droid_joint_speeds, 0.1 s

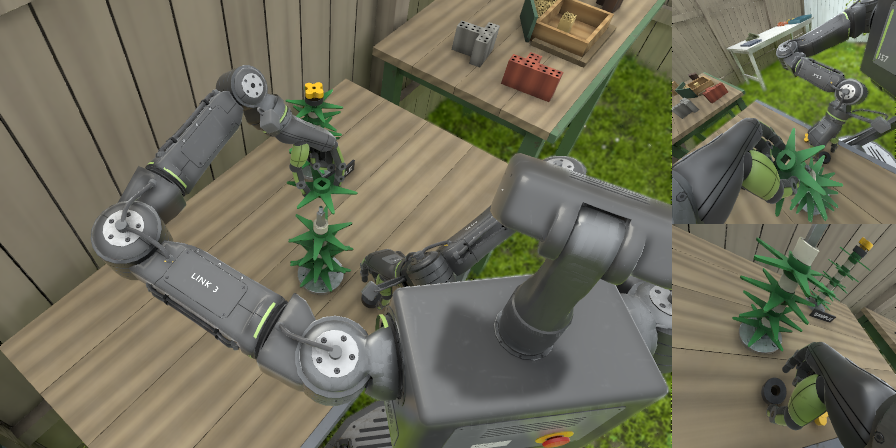R joints 78 5 -106 123 33 -86 110, 308 100 795, -4 13 -99, 96 29 -1, 35, tips 15 13 124, 15 81 126, 6 43 74, -10 40 66, -22 39 60. L joints 101 56 -89 93 136 -83 -31, 409 197 1020, -38 -8 -92, -23 97 1, 27, tips 15 -18 124, 15 -76 126, 6 -45 63, -10 -43 56, -22 -41 51. Torso joints 346. Base. Camera -206 264 1730, 59 -9 -80, -12 -99 2

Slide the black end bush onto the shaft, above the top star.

[-0.09, 0.03, -0.10, -0.09, -0.14, 0.10, -0.01, 0.64, 0.000, 0.000, 0.000, 0.000, 0.000, 0.000, 0.000, 0.000, 0.000, 0.000, 0.000, 0.000, 0.000, 0.000, 0.000, -0.02, 0.21, 0.04, 0.37, -0.08, 0.13, 0.08, 0.88, 0.000, 0.000, 0.000, 0.000, 0.000, 0.000, 0.000, 0.000, 0.000, 0.000, 0.000, 0.000, 0.000, 0.000, 0.000, 0.000, 0.000, 0.000, 0.00]
